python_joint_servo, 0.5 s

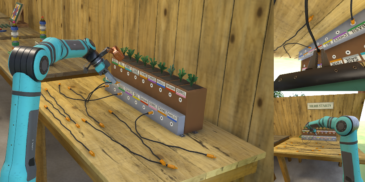R joints -50 10 90 -42 73 85, 638 471 997, 60 -28 -75, 42 91 0, 12. Base. Camera -49 -1141 1547, 43 84 -32, 90 -44 5
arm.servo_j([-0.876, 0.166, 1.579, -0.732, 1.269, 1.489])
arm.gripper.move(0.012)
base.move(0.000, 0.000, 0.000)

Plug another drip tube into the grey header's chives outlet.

arm.servo_j([-0.847, 0.210, 1.698, -0.724, 0.870, 1.261])
arm.gripper.move(0.000)
